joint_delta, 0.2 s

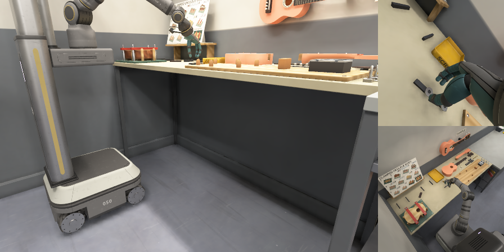R joints 61 54 32 77 1 27 -48, 536 -309 850, -1 0 -100, 100 -1 -1, 32, tips 13 17 105, 21 61 106, 6 61 105. Torso joints 526. Base. Camera -275 -1275 877, 59 74 -32, 78 -63 -1

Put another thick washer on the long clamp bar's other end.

R503514503493500495493500t500500500i500500500m500500500 B500500500
